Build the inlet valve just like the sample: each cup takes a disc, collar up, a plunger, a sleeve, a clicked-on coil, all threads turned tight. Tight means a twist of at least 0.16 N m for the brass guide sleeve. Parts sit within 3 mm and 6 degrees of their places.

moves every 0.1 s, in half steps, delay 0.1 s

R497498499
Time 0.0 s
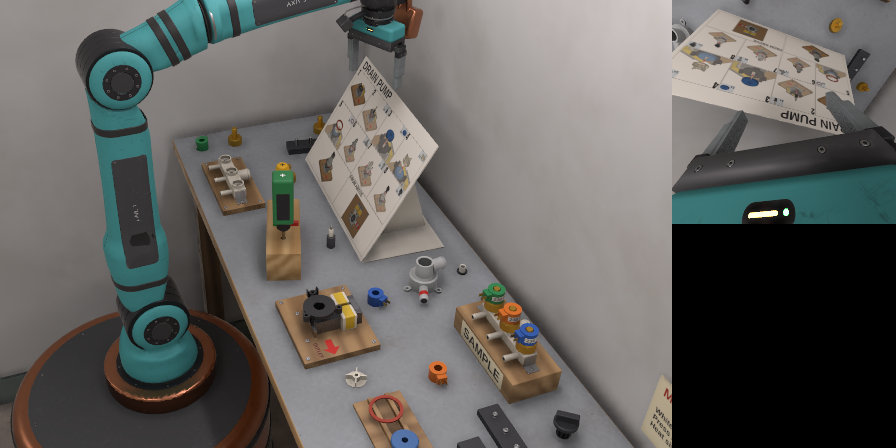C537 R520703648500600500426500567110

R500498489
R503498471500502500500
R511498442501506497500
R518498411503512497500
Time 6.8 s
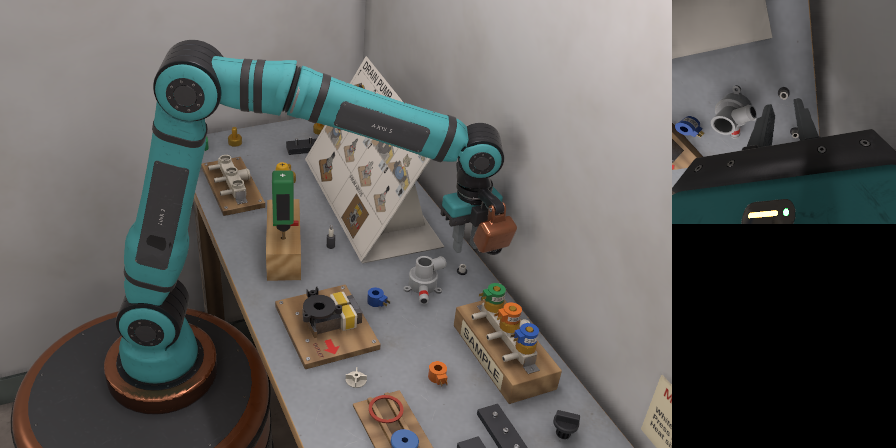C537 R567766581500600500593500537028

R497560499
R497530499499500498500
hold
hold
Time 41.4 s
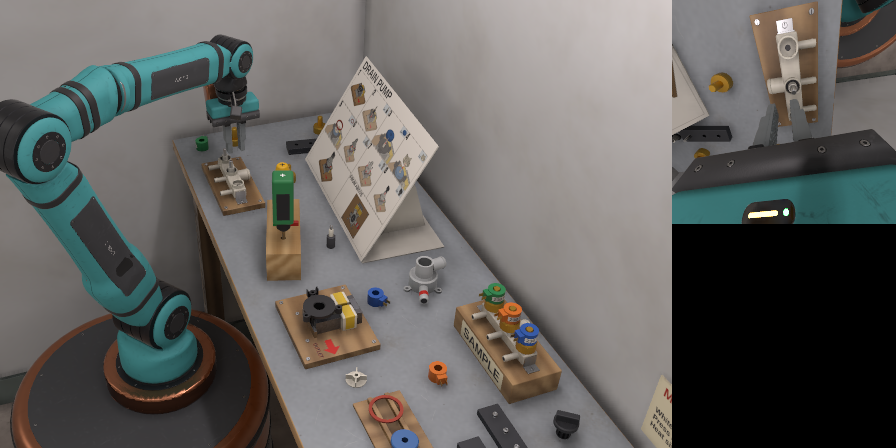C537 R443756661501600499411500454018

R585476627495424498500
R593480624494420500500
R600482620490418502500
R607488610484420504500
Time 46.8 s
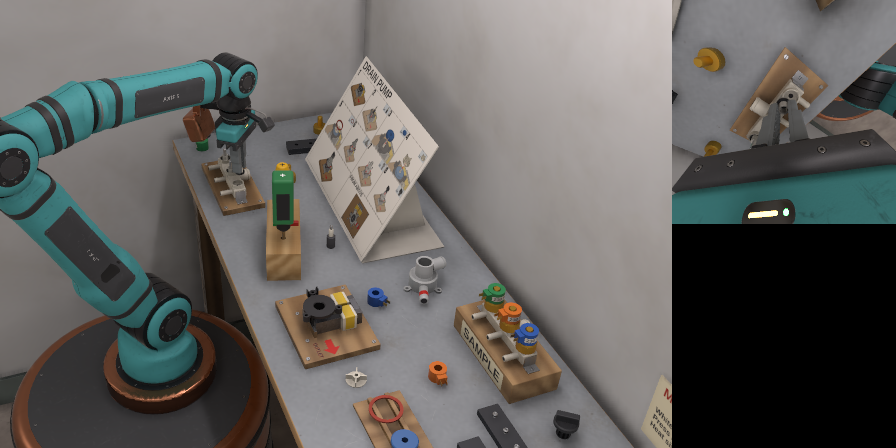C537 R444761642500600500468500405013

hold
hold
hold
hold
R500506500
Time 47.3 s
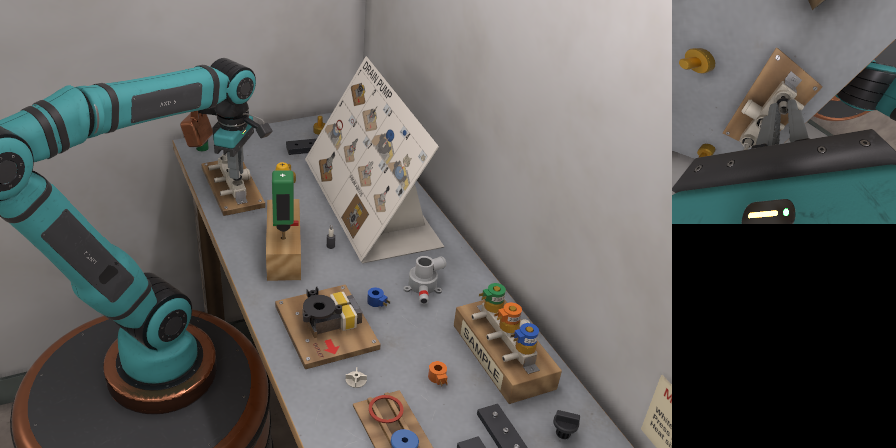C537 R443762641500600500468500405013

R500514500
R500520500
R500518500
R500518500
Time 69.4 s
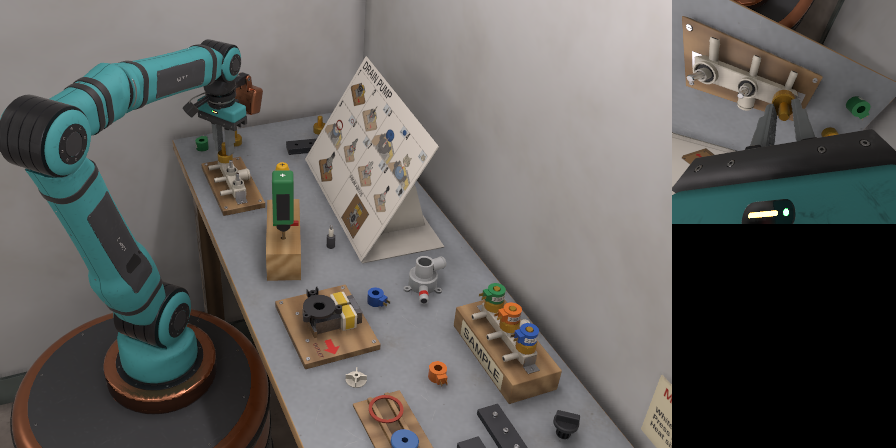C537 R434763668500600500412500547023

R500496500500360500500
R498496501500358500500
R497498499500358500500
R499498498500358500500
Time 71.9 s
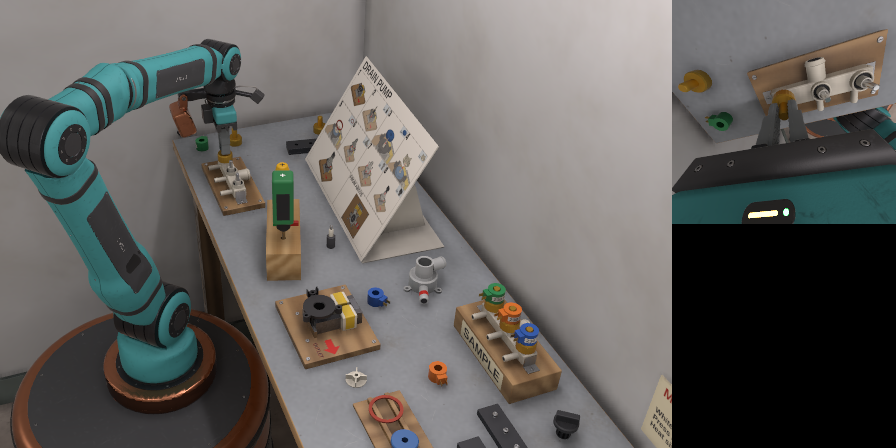C537 R434763668500600500521500402013

R497498499500640500500
R500498500500640500500
R500498500500640500500
R500498500502642499500
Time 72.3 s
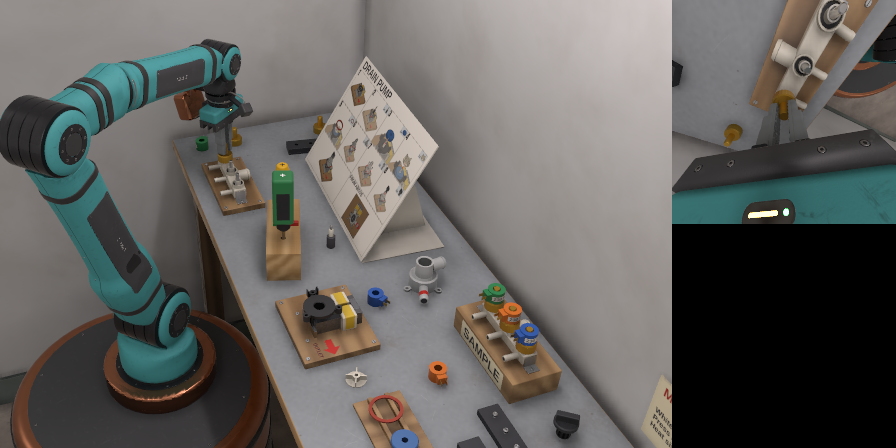C537 R434763668500600500442500418013

R498498501502642499500
R498498501502642499500
R500498500502640499500
R500498500502640499500
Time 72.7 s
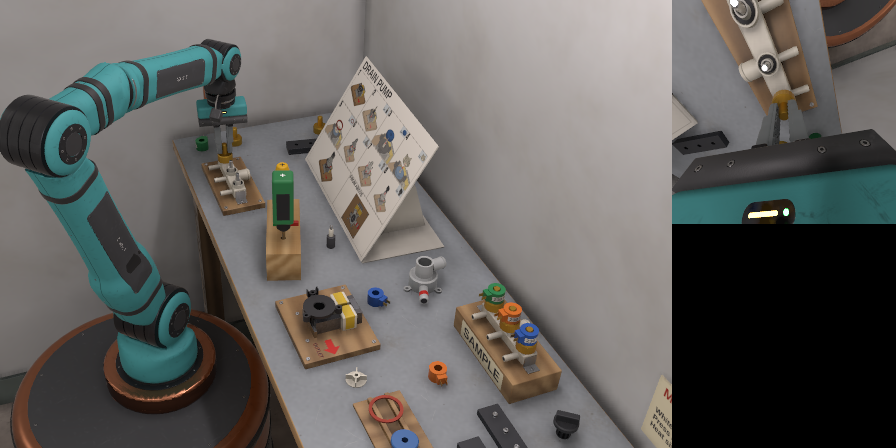C537 R434763668500600500401500489013

R500498500502640499500
R500498500500642500500
R500498500500642500500
R500498500500642500500
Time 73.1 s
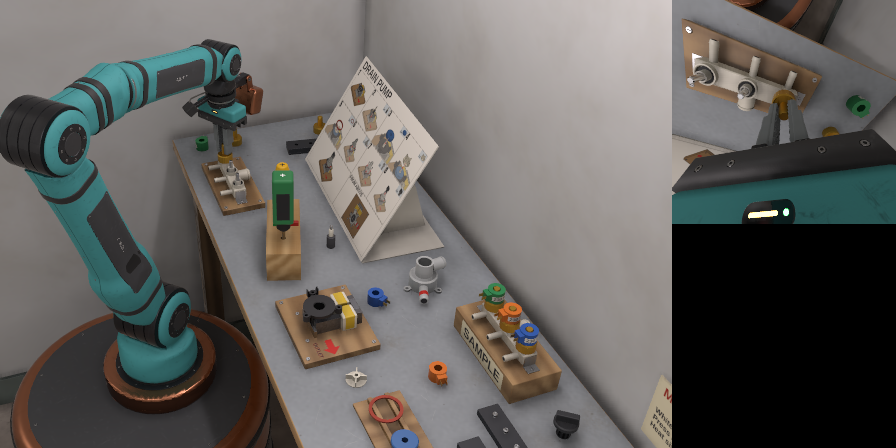C537 R434763668500600500425500566013

R500498500499640498500
R500498500499640498500
R500498500500640500500
R500498500500642500500
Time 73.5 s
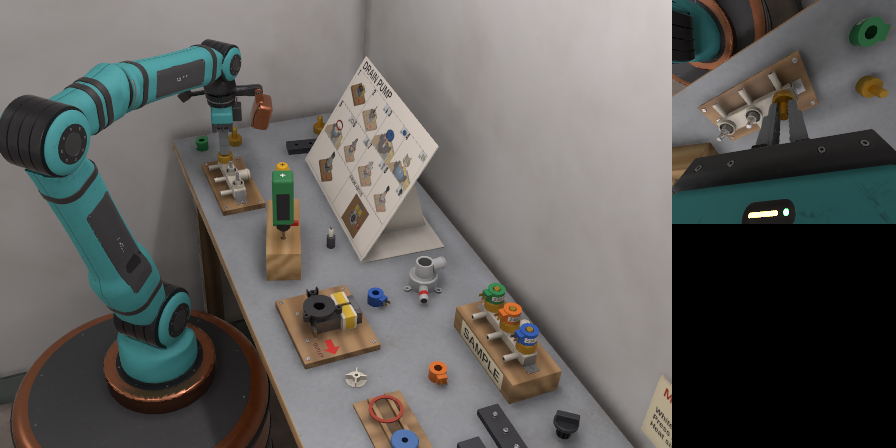C537 R434763668500600500498500600013

R500498500500642500500
R500498500500640500500
R500498500500640500500
R499498498500640500500
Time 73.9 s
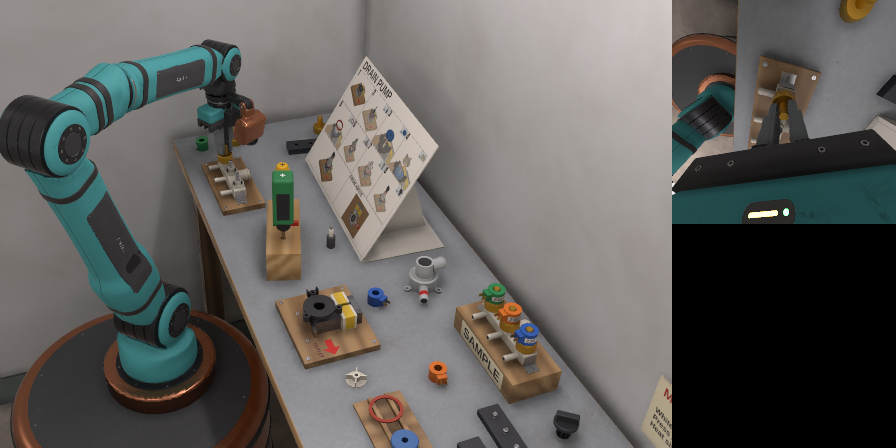C537 R434763668500600500573500568013

R499498498500632500500
R499498498500616500532
R499498498500582500500
R499498498500544500500
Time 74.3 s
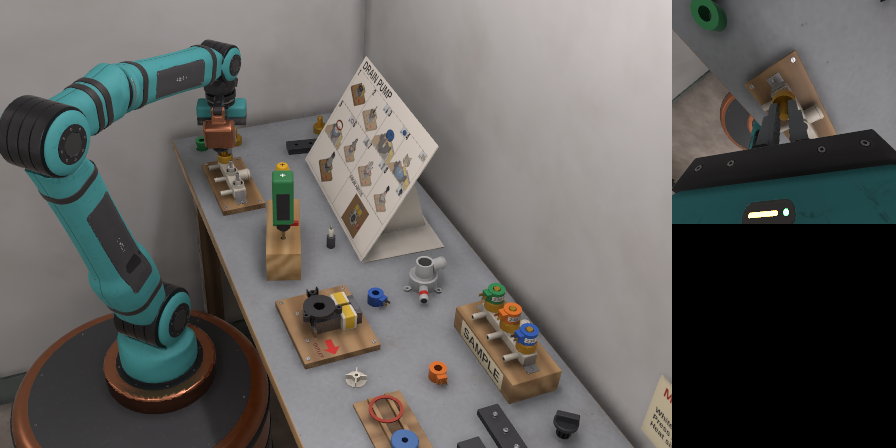C537 R434763668500600500600500496019

hold
R498498501500502500500
R498500501500476500500
R499502498500446500500
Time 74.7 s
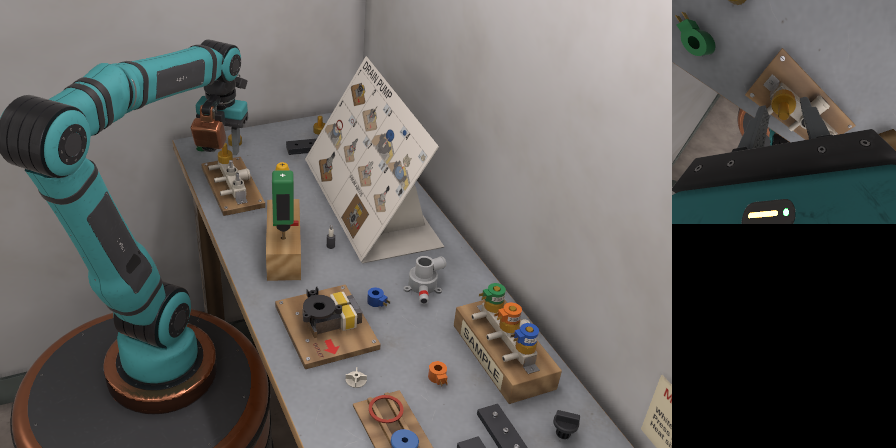C537 R434763668500600500597500477045

R499504498500414500500
R499506498500394500500
R497506499500380500500
R499508498500376500500
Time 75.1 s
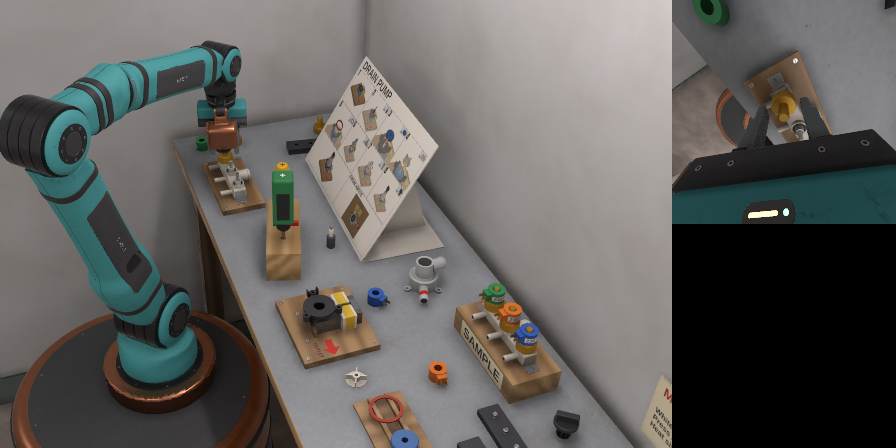C537 R434764668500600500598500519045

R499506498500374500500
R499508498500374500500
R497508499502374499500
R497508499502374499500
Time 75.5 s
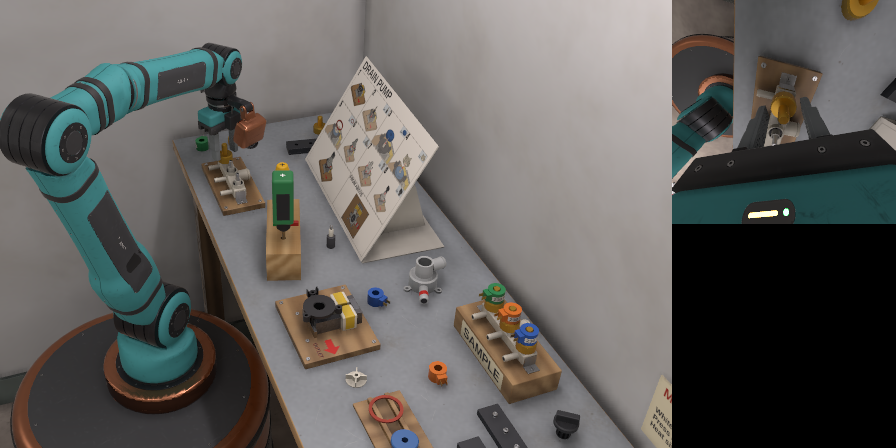C537 R434765668499600500560501580045

R499506498502384499500
R499504498499398498460
R499502498499430498460
R499500498500462500460
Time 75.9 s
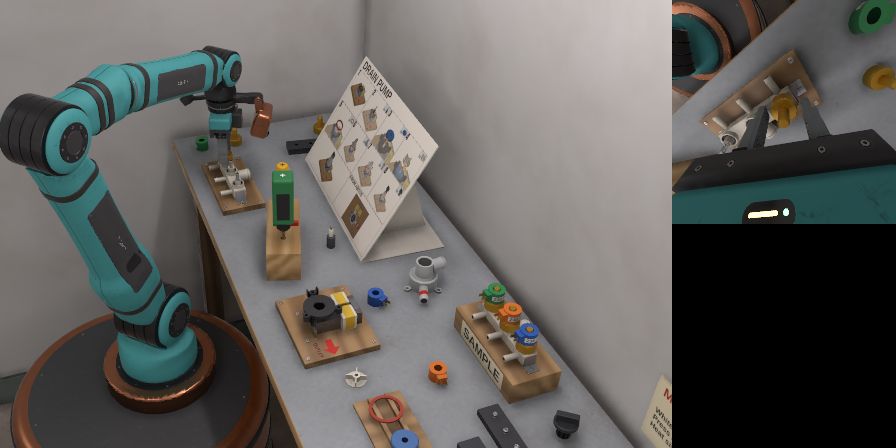C537 R434767668500600500494500600041

hold
R500500500500498500500
R500500500500518500500
R500500500500540500500
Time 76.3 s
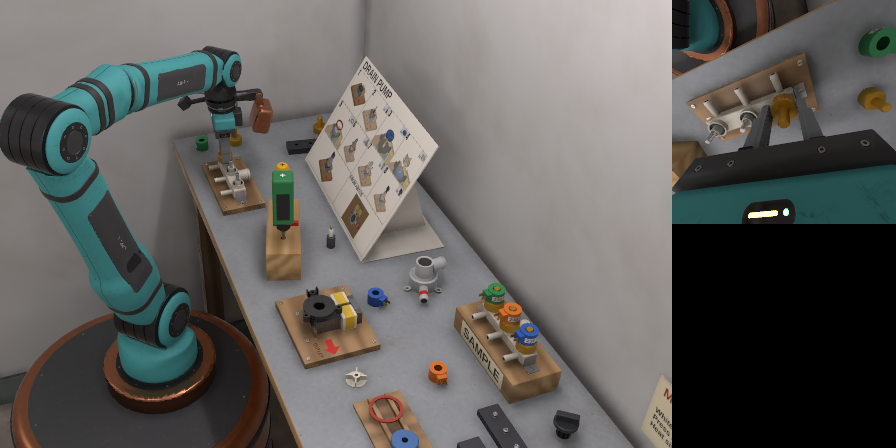C537 R434767668500600500477500597035

R500500500500564500500
R500500500500578500500
R500500500502588499500
R500500500502592499500
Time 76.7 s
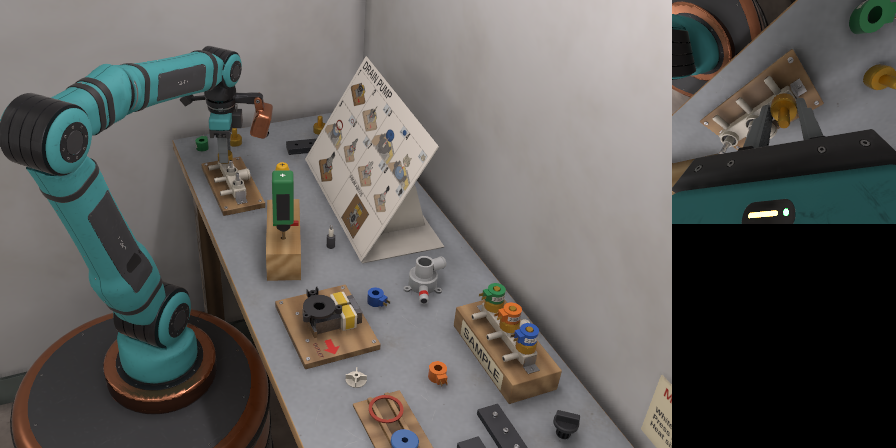C537 R434767668500600500507500600035

R500500500500594500500
R500500500500594500500
R500500500502594499500
R500500500502594499500
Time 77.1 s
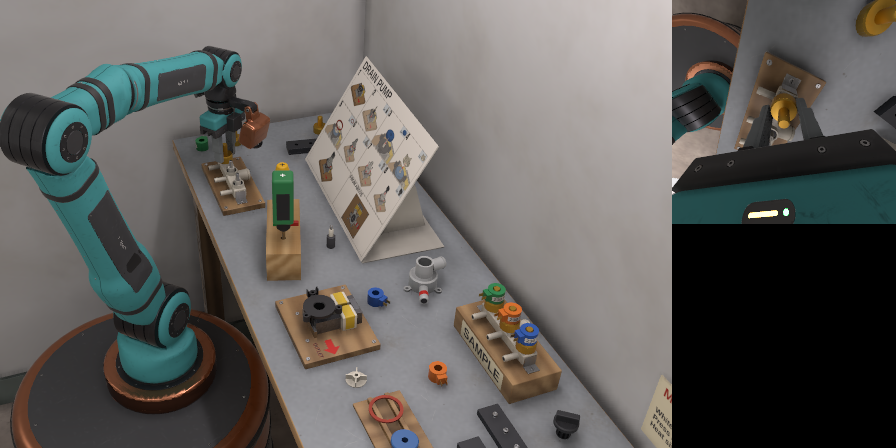C537 R434767668500600500558500582035

R500500500500592500500
R500500500500592500500
R500500500502592499500
R500500500500594500500
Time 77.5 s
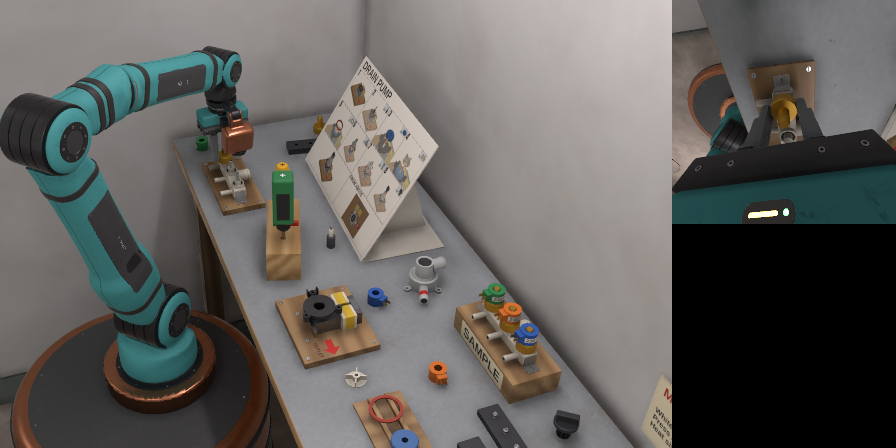C537 R434767668500600500592500540035

R500500500500588500500
R500500500500576500500
R499498498500552500500
R499498498500532500500
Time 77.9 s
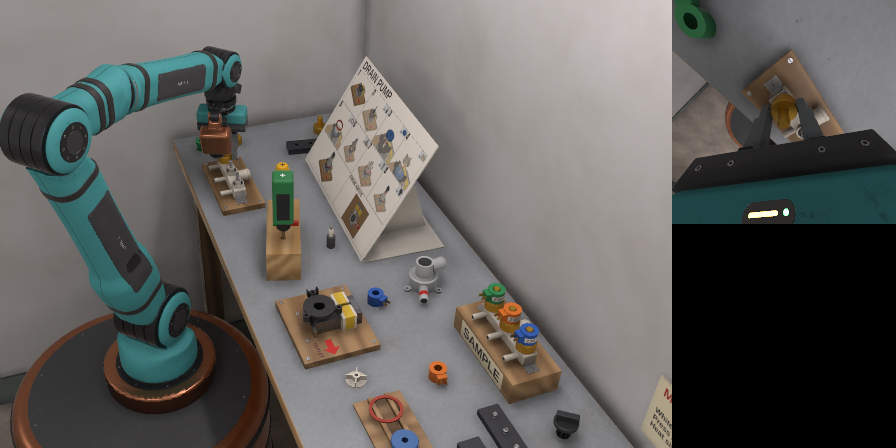C537 R434767668500600500600500491035

hold
hold
hold
R499498498500502500510
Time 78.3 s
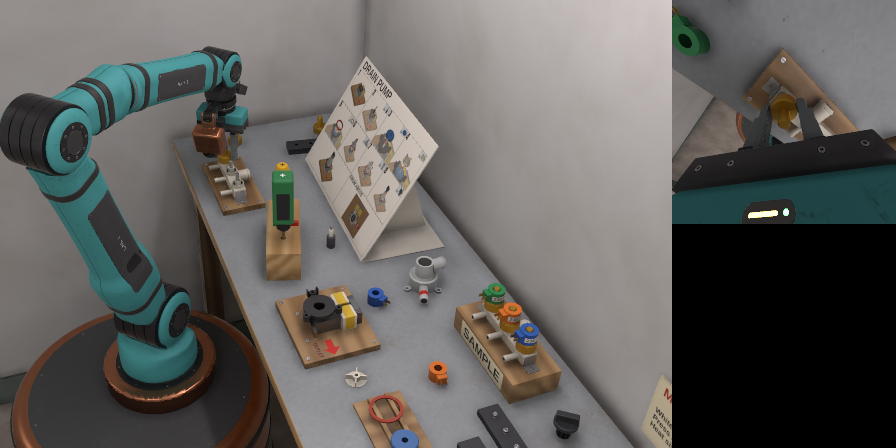C537 R434767668500600500598500478035

hold
hold
hold
hold
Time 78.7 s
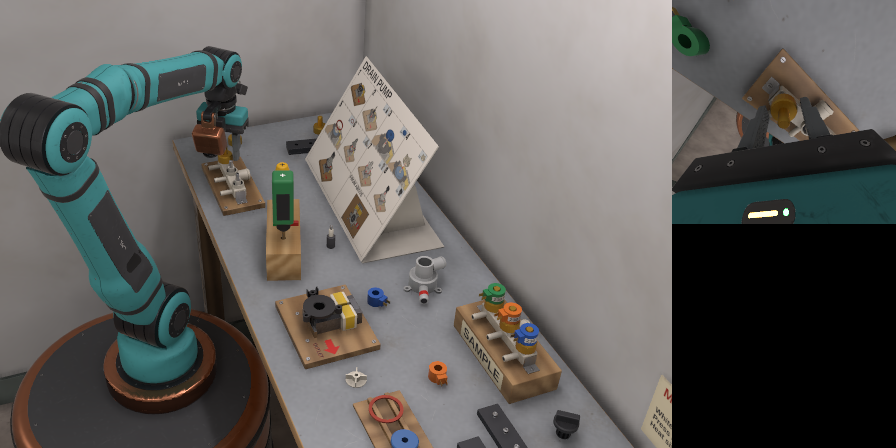C537 R434767668500600500598500478045

R497484499
R498464501
R500438500
R501422502500496500500
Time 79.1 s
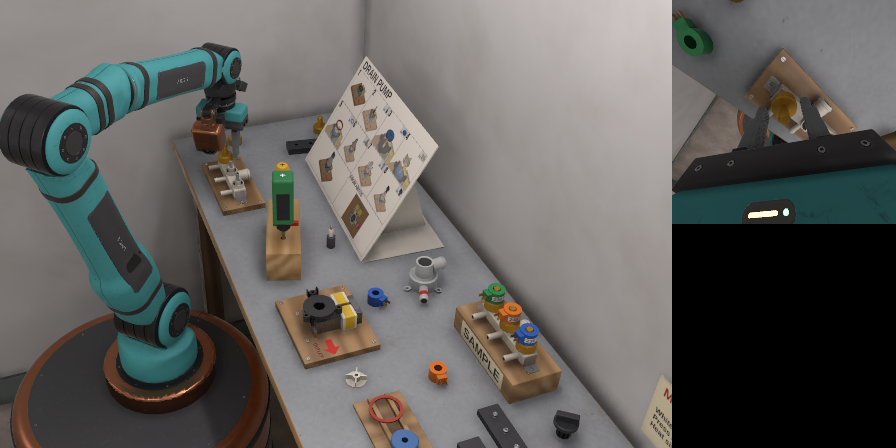C537 R434764668500600500597500478045

R513428516500476500500
R529452534500452500484
R548474556500426500500
R560486569499408498500
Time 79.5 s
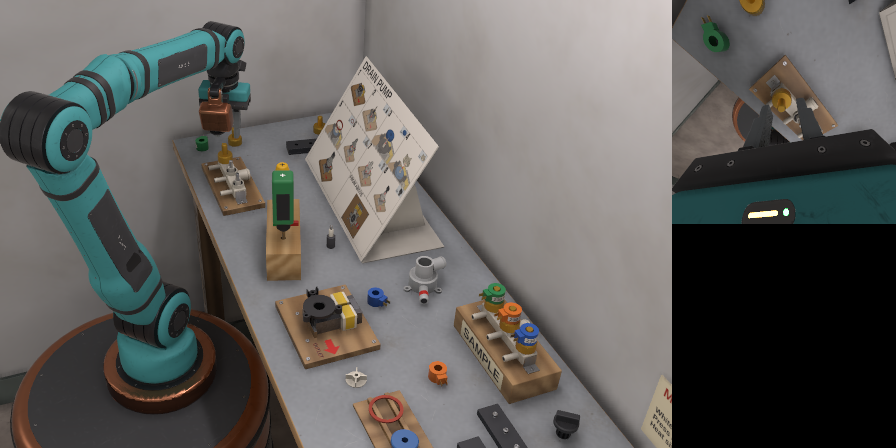C537 R437753671500600500600500495029

R565488577499396498500
R566490579499392498500
R569490580500392500500
R571492581500392500500
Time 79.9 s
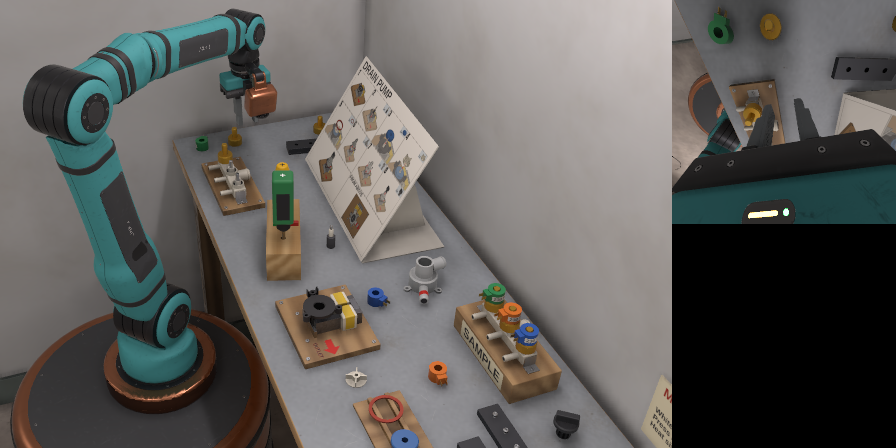C537 R448751684500600499585500552029

R576494582501392497500
R578496581501392497500
R582500581502392499500
R587506582500392500500
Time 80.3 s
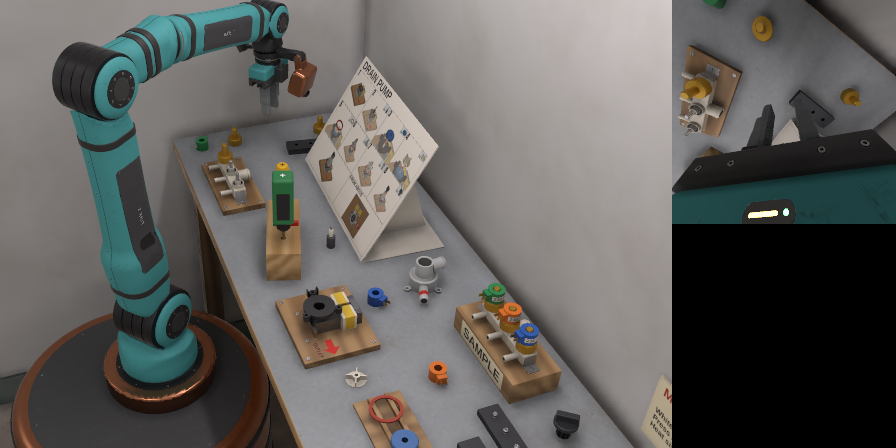C537 R461751699501600499537500593029

R595516581500394500500
R601524580502398499500
R597536571502414499500
R589546561502432499500
